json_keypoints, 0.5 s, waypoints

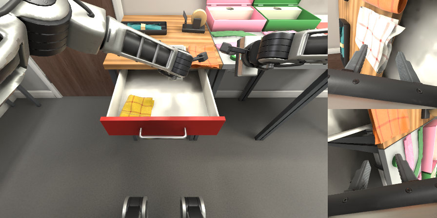R 581 -251 857, 74 1 -67, 67 1 74, 51. L 619 -39 825, 82 1 -57, -57 -1 -83, 58. Base. Head 0 52. Camera 115 0 1172, 62 0 -79, 0 -100 0
{"right": {"points": [492.0, -252.1, 937.3, 557.7, -251.3, 830.9, 604.8, -250.8, 883.4]}, "left": {"points": [519.9, -40.0, 893.1, 597.0, -39.4, 793.2, 640.9, -38.8, 857.3]}, "base": [0.0, 0.0, 0.000], "head": [0.000, 0.908]}

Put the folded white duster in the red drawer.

{"left": {"points": [536.2, -39.9, 875.4, 617.2, -39.1, 778.8, 658.5, -38.5, 844.5]}, "base": [0.2, 0.0, 0.000]}
